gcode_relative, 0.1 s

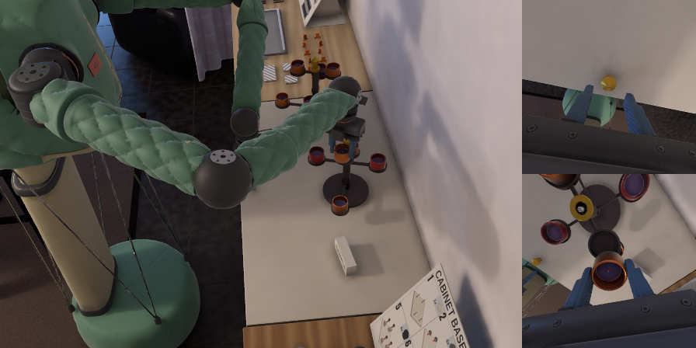R 843 -199 267, 0 0 -100, 85 -53 0, 47. L 571 -65 86, -1 0 -100, 0 -100 0, 47. Base. Camera 634 -1354 1397, -2 70 -72, 100 -6 -8

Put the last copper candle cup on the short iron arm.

T1 G91 G1 X0.5 Y0.3 Z-0.2 A0.0 B0.0 C0.0 S37.3
